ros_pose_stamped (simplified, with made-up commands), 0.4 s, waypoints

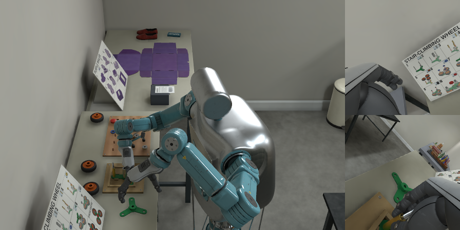R 410 -157 49, 2 5 -100, 17 98 5, 4, tips 15 37 124, 24 57 126, 7 55 126. L 464 327 422, 0 0 -100, -100 0 0, 96, tips 15 12 123, 21 -106 124, 4 -106 125. Base. Camera 668 1327 1437, -24 -78 -58, -96 29 0
right_pose: {position: {x: 0.4098, y: -0.1573, z: 0.0494}, orientation: {x: 0.085, y: 0.996, z: 0.026, w: 0.009}}
right_gripper: {position: 0.0037}
right_thumb: {thumb_x: 0.0146, thumb_y: 0.0373, thumb_z: 0.1241}
right_index: {index_x: 0.0237, index_y: 0.0566, index_z: 0.1255}
right_middle: {middle_x: 0.0068, middle_y: 0.0554, middle_z: 0.1255}
left_pose: {position: {x: 0.4640, y: 0.3274, z: 0.4225}, orientation: {x: 0.707, y: -0.707, z: 0.000, w: 0.000}}
left_gripper: {position: 0.0960}
left_thumb: {thumb_x: 0.0152, thumb_y: 0.0120, thumb_z: 0.1231}
left_index: {index_x: 0.0212, index_y: -0.1057, index_z: 0.1242}
left_middle: {middle_x: 0.0041, middle_y: -0.1062, middle_z: 0.1253}
base: {forward: 0.0000, left: 0.0000, turn_left: 0.000}

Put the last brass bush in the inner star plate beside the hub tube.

right_pose: {position: {x: 0.4098, y: -0.1572, z: 0.0510}, orientation: {x: 0.085, y: 0.996, z: 0.026, w: 0.009}}
right_gripper: {position: 0.0080}
right_thumb: {thumb_x: 0.0145, thumb_y: 0.0356, thumb_z: 0.1241}
right_index: {index_x: 0.0239, index_y: 0.0595, index_z: 0.1257}
right_middle: {middle_x: 0.0069, middle_y: 0.0582, middle_z: 0.1257}
left_pose: {position: {x: 0.4637, y: 0.3276, z: 0.4228}, orientation: {x: 0.707, y: -0.707, z: 0.000, w: 0.000}}
base: {forward: 0.0001, left: 0.0002, turn_left: 0.001}
